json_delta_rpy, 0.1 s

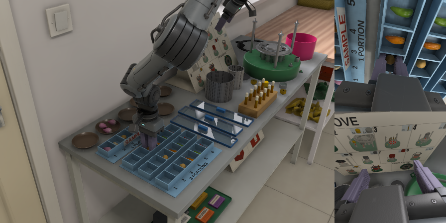R 349 -278 255, 48 -7 -87, 8 -99 12, 94. L 239 390 22, -1 0 -100, -100 0 1, 20. Base. Camera -356 1075 739, 51 -67 -53, -80 -60 0

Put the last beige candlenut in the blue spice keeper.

{"left": {"grip": 0.24}}
